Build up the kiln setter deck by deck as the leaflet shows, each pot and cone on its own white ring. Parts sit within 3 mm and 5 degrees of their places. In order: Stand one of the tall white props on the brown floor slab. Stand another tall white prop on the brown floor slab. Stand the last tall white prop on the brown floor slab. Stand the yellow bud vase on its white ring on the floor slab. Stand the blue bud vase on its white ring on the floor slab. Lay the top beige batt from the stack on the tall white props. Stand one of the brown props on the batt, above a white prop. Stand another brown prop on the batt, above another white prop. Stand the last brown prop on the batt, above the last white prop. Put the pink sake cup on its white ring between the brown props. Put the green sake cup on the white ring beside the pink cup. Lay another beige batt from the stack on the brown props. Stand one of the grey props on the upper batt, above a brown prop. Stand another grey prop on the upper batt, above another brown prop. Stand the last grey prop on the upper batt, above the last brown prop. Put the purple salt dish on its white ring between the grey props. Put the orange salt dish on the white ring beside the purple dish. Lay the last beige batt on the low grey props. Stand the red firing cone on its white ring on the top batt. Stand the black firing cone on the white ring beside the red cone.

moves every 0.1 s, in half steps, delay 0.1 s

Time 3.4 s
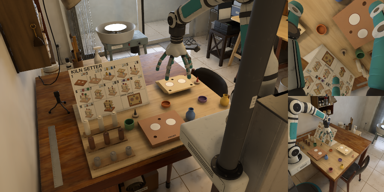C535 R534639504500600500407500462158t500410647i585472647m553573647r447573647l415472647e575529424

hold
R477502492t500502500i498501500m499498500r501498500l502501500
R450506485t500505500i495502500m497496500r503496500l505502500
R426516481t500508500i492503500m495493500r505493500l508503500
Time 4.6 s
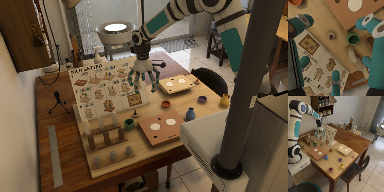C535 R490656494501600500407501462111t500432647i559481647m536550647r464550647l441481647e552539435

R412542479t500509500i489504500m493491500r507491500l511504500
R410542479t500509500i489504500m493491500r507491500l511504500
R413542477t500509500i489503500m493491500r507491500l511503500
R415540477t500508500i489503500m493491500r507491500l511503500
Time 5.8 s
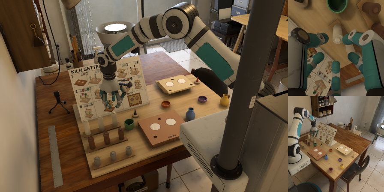C535 R454673485500600500407500462050t500466647i530490646m519526646r481526646l470490646e529558439

Rt500505498i492503497m495493497r505494497l508503497
Rt500501500i499500500m499500500r501500500l501500500
R504496499t500502499i498501499m498498499r502498499l502501499
Rt500507498i492503497m495493497r505493497l508503497
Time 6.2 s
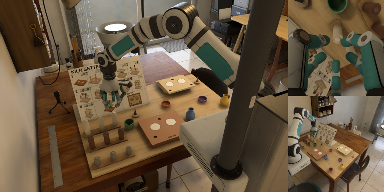C535 R454673485500600500407500462044t500469646i527491645m517523645r483524645l473491645e529558439

R504496499t500499501i502499501m501502501r499501501l498499501
Rt500502499i496501499m498497499r502497499l504501499
Rt500497502i506498503m504505503r496505503l494498503
R501514496t500496501i506498502m504505502r496505502l494498502
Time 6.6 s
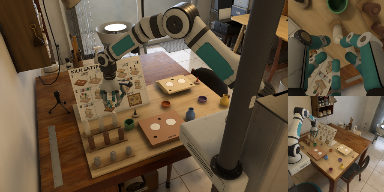C535 R454673485500600500407500462038t500471645i525492645m515521645r485521645l475492645e529558439

R495544493i507498502l493498502
R495570493
R499578496
R503566496502500502500t500504500i496501500m498497500r502497500l504501500
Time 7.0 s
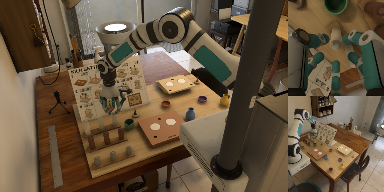C535 R453686484501600500407501462049t500467647i531490647m519526647r481526647l469490647e524564441

R502544498t500508500i492503500m495494500r505494500l508503500
R502522498t500510500i489503500m494491500r506491500l511503500
R504508499t500511500m494491500r506491500
R504500499t500505500i494502500m497495500r503495500l506502500
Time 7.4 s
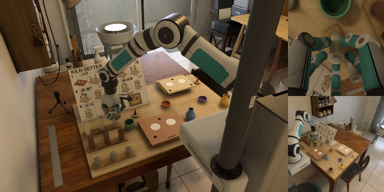C535 R453693484500600500407500462030t500477647i522493647m514518647r487518647l478493647e522567442

Rt500501500i498501499m499498499r501498499l502501499
Rt500504497i493503496m495494496r505494496l508503496
Rt500508496i487504493m492489493r508489493l513505493
Rt500512493i482506489m489485489r511485489l519506489
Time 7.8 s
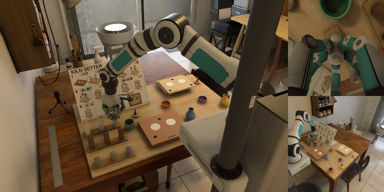C535 R453693484500600500407500462024t500480646i519494646m512516646r488516646l481494646e523567442

Rt500511494i483506490m489486490l518506490
Rt500511494
Rt500512494i482506490m489486490r511485490l519506489
Ri482506489m489485489r511484489l519506488
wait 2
R504474499m489486490l519506489
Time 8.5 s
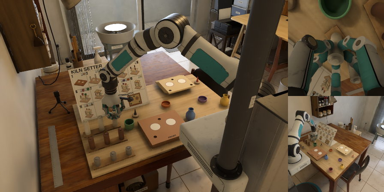C535 R453693484500600500407500462022t500481645i518494645m511515645r489515646l482494646e523567442

R511450498
R536434494
R563434488t500513493i481507489m488485489l520506488
R586444486t500515491i478507486m486482486r513482486l523507485
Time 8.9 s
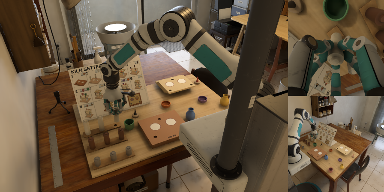C535 R460681483499600501407500462022t500481645i518494645m511515645r489515646l482494646e530557439

R596458484t500517490i476508484m485480484r515479484l525508483
R602470485i475508483m484479483r515478483l526508482
R602476483t500517490l527508482
R604482483
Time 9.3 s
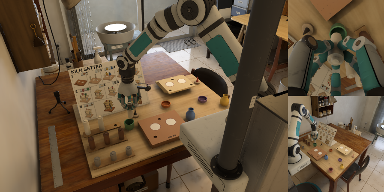C535 R481675480499600501407499462021t500481645i518494645m511515645r489515645l482494646e543544434

R604486483
R604490483
R604492483
R605494481
